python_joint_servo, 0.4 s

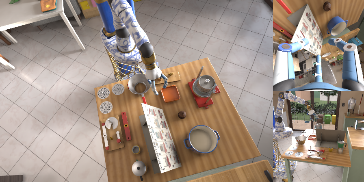R joints 25 13 20 102 -8 36 -17, 600 -69 371, 51 -6 -86, 83 29 47, 63, tips 0 -40 147, 34 20 147, -34 20 147. Torso joints 562. Base. Camera 945 -326 1264, -41 14 -90, 53 84 -11
arm.servo_j([0.432, 0.219, 0.351, 1.779, -0.140, 0.621, -0.296])
arm.gripper.move(0.063)
arm.move_thumb(0.000, -0.040, 0.147)
arm.move_index(0.034, 0.020, 0.147)
arm.move_middle(-0.034, 0.020, 0.147)
torso.move(0.562)
base.move(0.000, 0.000, 0.000)

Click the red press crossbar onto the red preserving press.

arm.servo_j([0.589, 0.238, 0.328, 1.794, -0.161, 0.592, -0.689])
